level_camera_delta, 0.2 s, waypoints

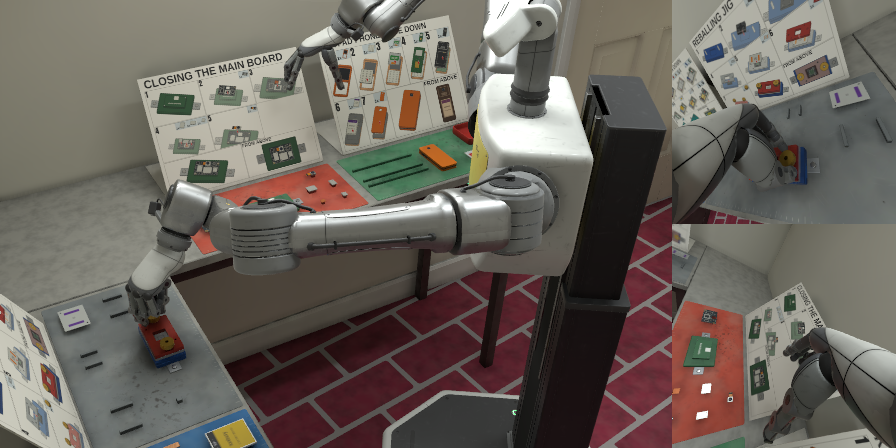R -40 857 1782, 0 100 0, -100 0 9, 104, tips 9 -10 133, 25 112 135, 7 113 135, -11 113 131. L -342 1045 1165, 0 100 2, 57 -1 82, 13, tips 15 -30 134, 16 -72 135, 7 -46 71, -11 -44 63. Base. Camera 1096, 1 58 81, 100 -1 0

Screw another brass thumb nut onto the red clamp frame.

R500499500500500500500t500500500 L500499499498486500487t502472491i504527490m500499504r500500504 B500500500
